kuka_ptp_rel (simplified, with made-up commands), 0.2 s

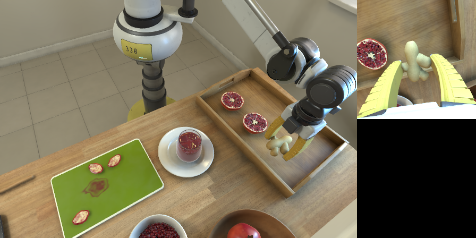R joints -52 71 112 0 91 -81, 504 610 88, 0 -1 -100, 73 68 -1, 61. Torso joints 258. Camera 884 376 648, -57 -13 -81, -26 97 3

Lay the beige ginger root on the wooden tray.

PTP_REL {A1 -1.25, A2 5.35, A3 -0.90, A4 0.01, A5 -0.02, A6 1.26}
GRIP(50.8)
